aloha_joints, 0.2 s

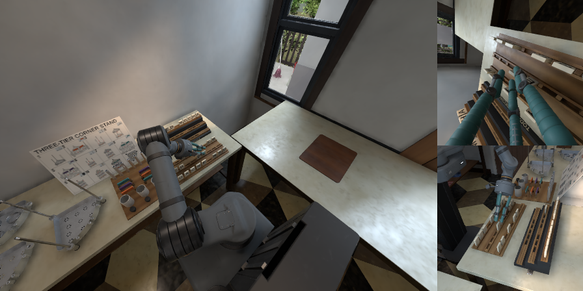R joints -66 83 65 85 -89 54 -27, 521 -189 74, -3 -72 -69, -86 37 -36, 26. Torso joints 773. Base. Camera -2 119 823, 49 -42 -76, -65 -76 0
[-1.157, 1.443, 1.129, 1.483, -1.551, 0.948, -0.474, 0.20, 0.773, 0.000, 0.000, 0.000]

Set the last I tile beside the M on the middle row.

[-1.145, 1.449, 1.167, 1.461, -1.576, 0.933, -0.450, 0.20, 0.773, 0.000, 0.000, 0.000]
